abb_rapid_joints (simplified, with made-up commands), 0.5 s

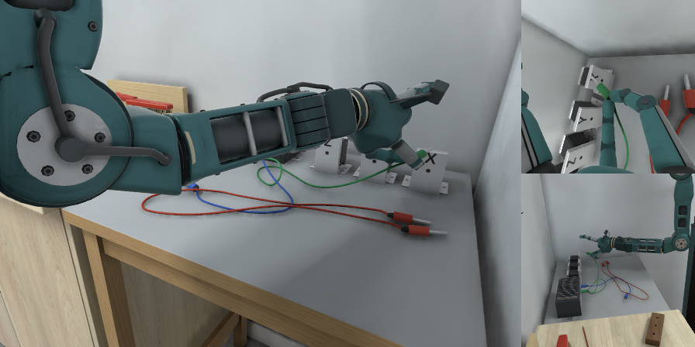R joints 24 -11 101 -110 -9 -77, 480 -226 92, 64 -49 -59, -56 24 -80, 74, tips 0 -116 131, 10 6 152, -7 4 149. Torso joints 720. Base. Camera -91 -218 271, 84 38 -39, 42 -91 1
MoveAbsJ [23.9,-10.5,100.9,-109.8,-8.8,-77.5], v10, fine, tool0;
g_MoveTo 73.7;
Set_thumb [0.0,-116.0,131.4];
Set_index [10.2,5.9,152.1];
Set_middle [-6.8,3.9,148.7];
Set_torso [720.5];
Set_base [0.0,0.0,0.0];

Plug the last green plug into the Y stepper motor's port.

MoveAbsJ [36.4,-11.7,105.4,-106.4,24.1,-78.5], v100, fine, tool0;
g_MoveTo 59.3;
Set_thumb [0.0,-116.3,130.8];
Set_index [3.8,2.5,148.9];
Set_middle [-1.0,0.5,144.4];
